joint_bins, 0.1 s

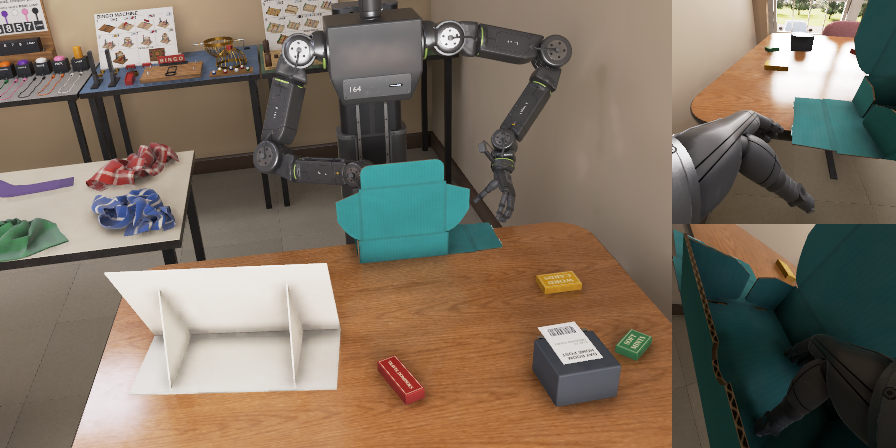R joints 20 24 -52 104 15 -61 23, 447 -20 763, 3 1 -100, 83 55 3, 81, tips 13 -10 103, 17 89 104, 3 90 105, -11 90 102, -23 87 86. L joints 13 81 -74 122 -31 -28 158, 341 267 778, 17 -63 -76, -90 -41 13, 81, tips 13 10 103, 18 -89 104, 3 -90 105, -11 -90 102, -24 -88 86. Torso joints 733. Base. Camera 1999 -221 1666, -88 3 -47, 8 99 -8

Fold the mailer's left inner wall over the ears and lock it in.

128 128 128 128 128 128 128 230 128 128 128 128 128 128 128 128 128 128 128 128 128 128 128 127 122 128 124 126 127 127 255 128 128 128 128 128 128 128 128 128 128 128 128 128 128 128 128 128 128 128
